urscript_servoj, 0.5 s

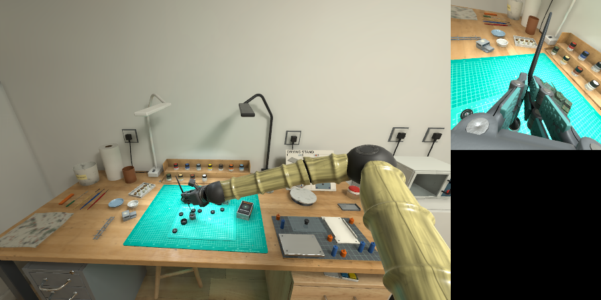R joints 107 33 61 108 -148 -26 78, 849 54 120, 64 57 -51, 67 -74 1, 7. Torso joints 519. Base. Camera 142 -16 645, 91 -15 -38, -16 -99 0
servoj([1.8628, 0.5792, 1.0611, 1.8777, -2.5822, -0.4507, 1.3626])
rq_move(239)
set_torso([0.519])
set_base([0.000, 0.000, 0.0000])

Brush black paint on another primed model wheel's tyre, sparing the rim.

servoj([1.8343, 0.5852, 1.0713, 1.8768, -2.6068, -0.4553, 1.3639])
rq_move(255)
set_base([0.000, 0.000, -0.0001])
